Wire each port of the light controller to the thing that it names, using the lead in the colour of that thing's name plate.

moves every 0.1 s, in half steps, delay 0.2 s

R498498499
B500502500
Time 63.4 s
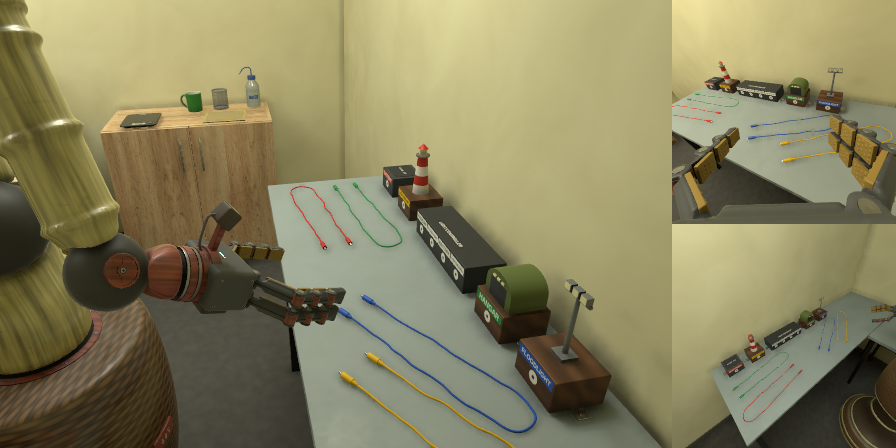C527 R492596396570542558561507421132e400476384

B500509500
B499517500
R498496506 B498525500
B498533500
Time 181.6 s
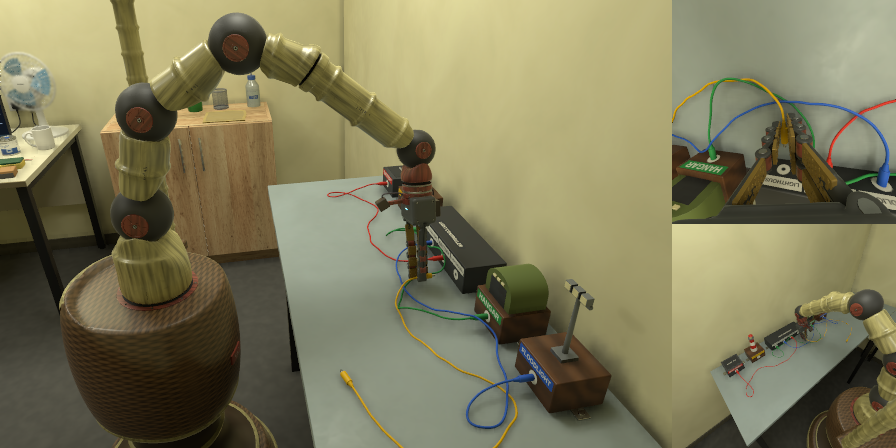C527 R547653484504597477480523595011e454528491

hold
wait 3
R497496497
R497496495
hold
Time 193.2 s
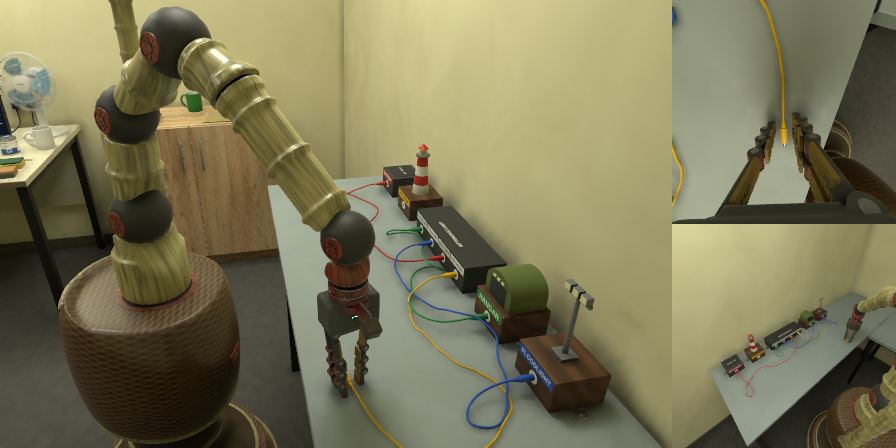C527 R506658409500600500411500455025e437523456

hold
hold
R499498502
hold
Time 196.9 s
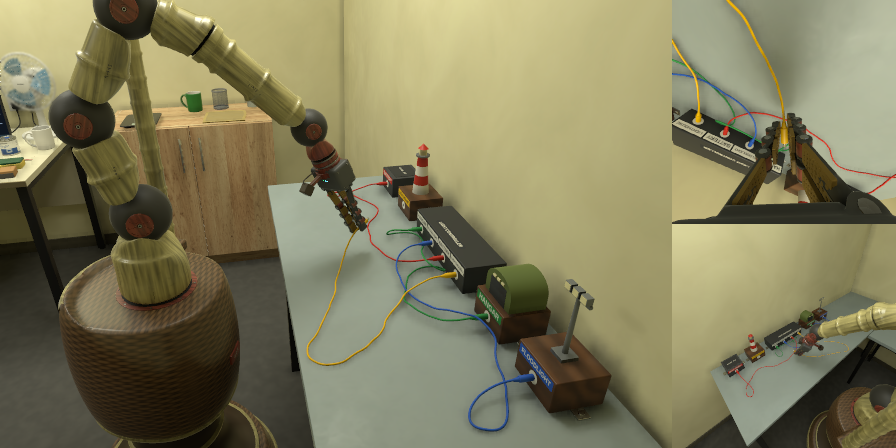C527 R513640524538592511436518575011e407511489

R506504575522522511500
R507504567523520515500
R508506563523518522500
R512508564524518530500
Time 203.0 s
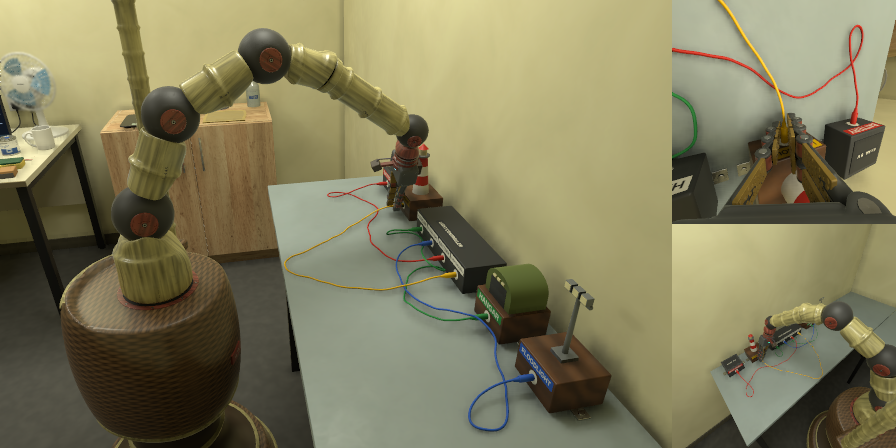C527 R543653577492591541479458588011e463536514

hold
R498496499
hold
hold
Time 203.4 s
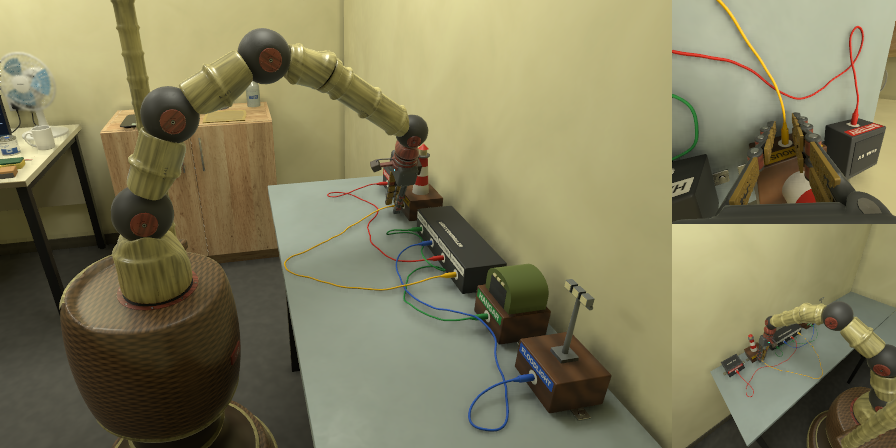C527 R542653577492591541480458589027e463536514

hold
R494486494
R490472486500500500540
R480454477501500498540
R467442471497502495540
R456436468493502488540
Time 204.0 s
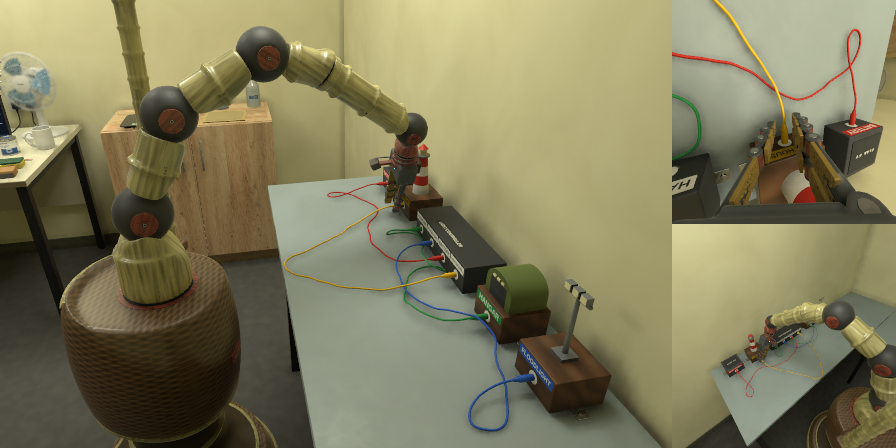C527 R542651576492591541480458589027e461535513

R449436470491502483540
R446440471490504478540
R446444471489506476540
R444448470488506478540
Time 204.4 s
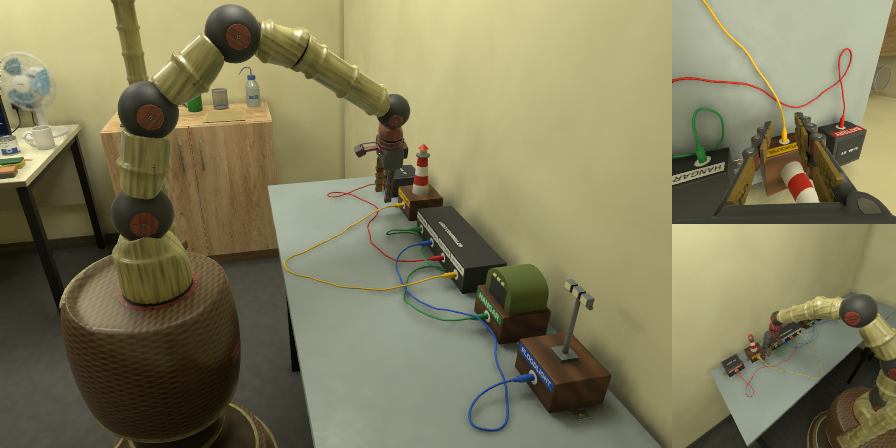C527 R533638570500593538478463590039e446523507

R443448468486504477540
R443450468487504475540
R443452468489504476540
R444456466491504483540
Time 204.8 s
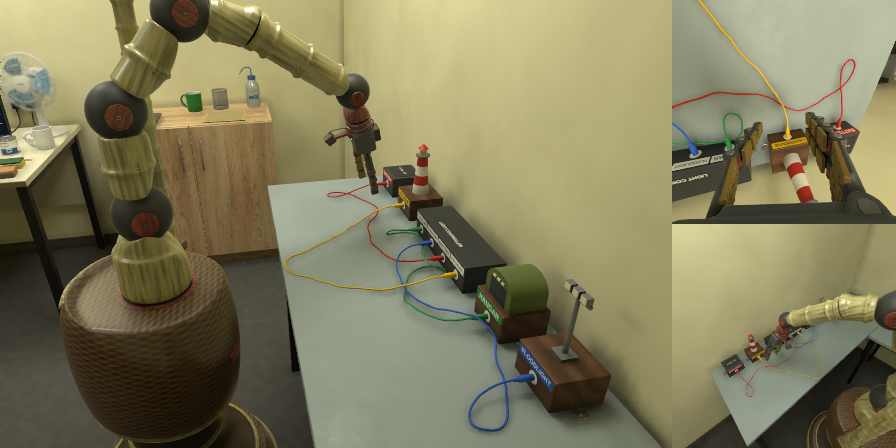C527 R521627563519594529476476594074e424513501

R449460468493502489540
R463470476495502494500
R476480482
R488490490
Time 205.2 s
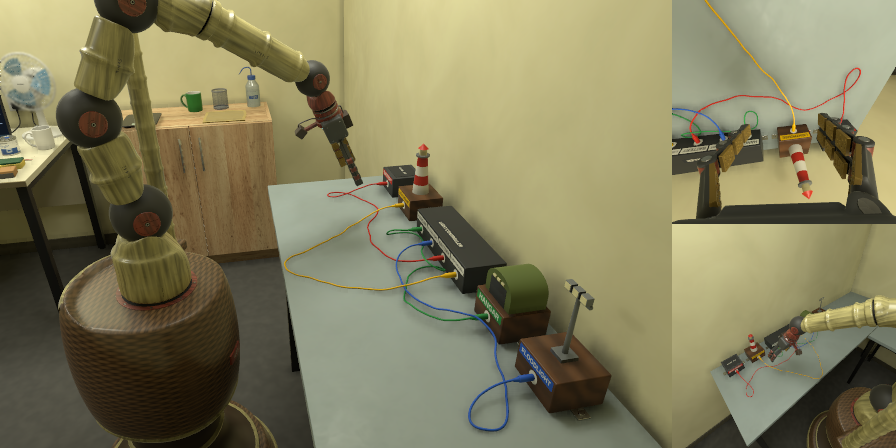C527 R509618556534592522475486596110e405508492

R495494496
R496498499500500500500
hold
hold
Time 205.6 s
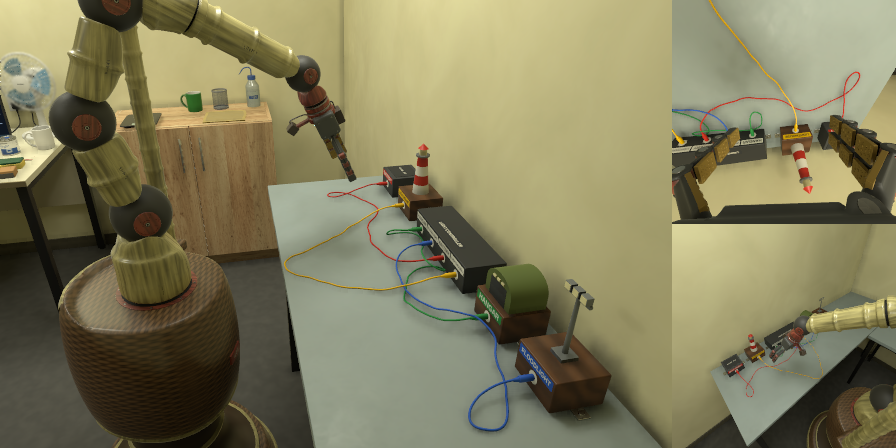C527 R506616554534592521476487596132e401508489

hold
hold
hold
hold
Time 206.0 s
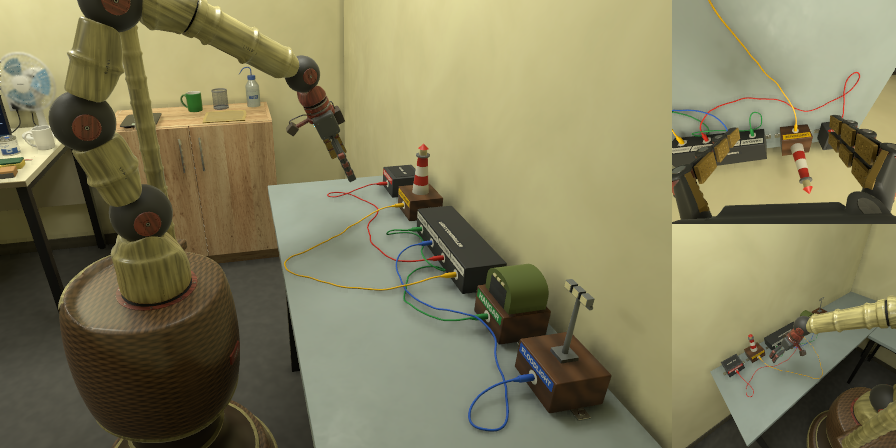C527 R506616554535591521476487596132e400508489

hold
hold
hold
hold
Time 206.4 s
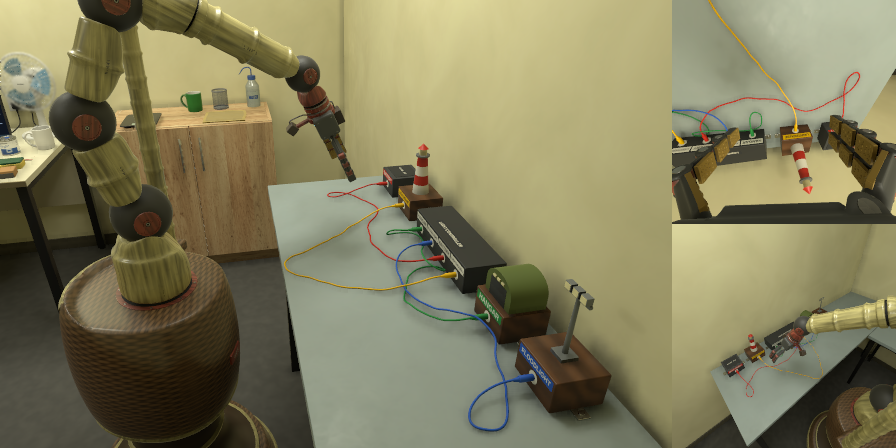C527 R506616554535591521476487596132e400508489

hold
hold
hold
hold
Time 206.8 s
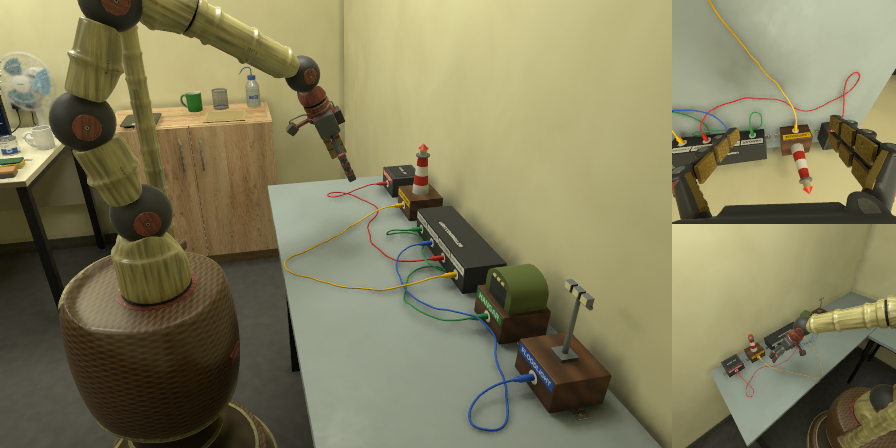C527 R506616554535591521476487596132e400508489

done
